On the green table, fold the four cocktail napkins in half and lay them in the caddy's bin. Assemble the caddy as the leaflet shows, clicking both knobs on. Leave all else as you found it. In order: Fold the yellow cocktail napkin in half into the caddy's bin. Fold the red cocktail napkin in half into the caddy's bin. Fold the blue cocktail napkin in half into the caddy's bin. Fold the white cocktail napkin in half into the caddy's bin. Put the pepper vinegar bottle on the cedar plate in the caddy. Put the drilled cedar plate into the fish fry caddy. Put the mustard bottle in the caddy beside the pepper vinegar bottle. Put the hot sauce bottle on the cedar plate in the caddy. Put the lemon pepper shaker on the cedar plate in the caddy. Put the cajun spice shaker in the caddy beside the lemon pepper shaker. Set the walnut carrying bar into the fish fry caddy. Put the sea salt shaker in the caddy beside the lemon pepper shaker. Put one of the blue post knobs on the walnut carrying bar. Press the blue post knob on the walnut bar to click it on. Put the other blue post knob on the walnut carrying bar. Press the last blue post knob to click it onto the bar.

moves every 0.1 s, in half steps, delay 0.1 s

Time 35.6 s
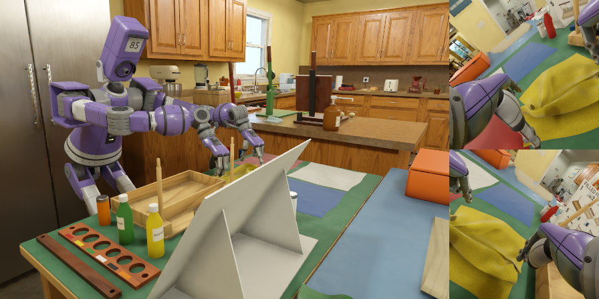C515 R498595519500600500569501428000t512549621i525552626m504555622r488546617e408545514 L532595551500600500431500572072t515513623i515394624m506457574r490460566e478557633

Rt496445503i498549499m501491457r502491455
Rt503460498i497528496m500500471r500501464
Rt505479497i497517495
Rt505490498i496511496m501500495r500502495
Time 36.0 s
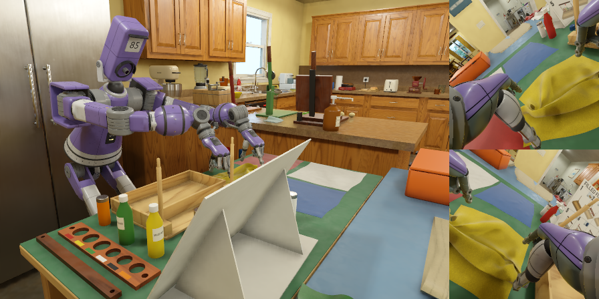C515 R498595519500600500569501428063t512494624i521597627m505546577r490538569e408545514 L532595551500600500431500572072t515513623i515394624m506457574r490460566e478557633

Rt502494499i496509497m501499498r500502497
Rt501496499m501499498
hold
Ri499501499
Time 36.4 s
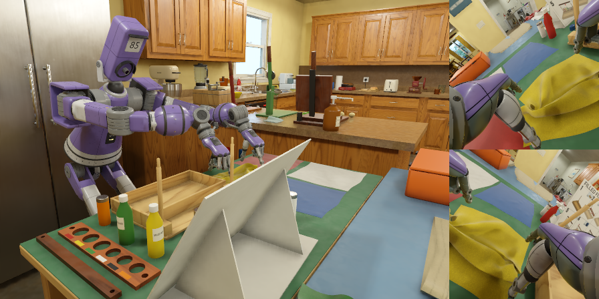C515 R498595519500600500569501428072t514488623i517606624m506545575r490540566e408545514 L532595551500600500431500572072t515513623i515394624m506457574r490460566e478557633

hold
Rt501500500
Ri499503499m500499500
hold
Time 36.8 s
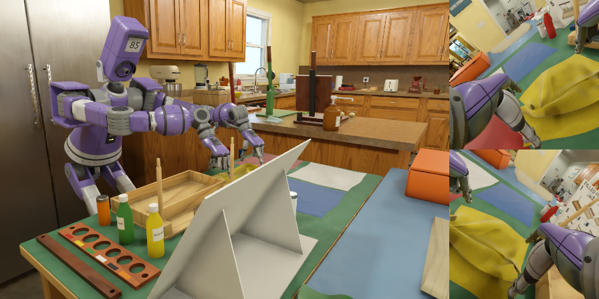C515 R498595519500600500569501428070t515488623i516602625m506544575r490540566e408545514 L532595551500600500431500572072t515513623i515394624m506457574r490460566e478557633

hold
hold
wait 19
R504500493t500510502i500497501 L504500496500498500500t500497501i500503501
R510500484500498500500t500515502i499492502 L508500491500494500500t500491502i500508502
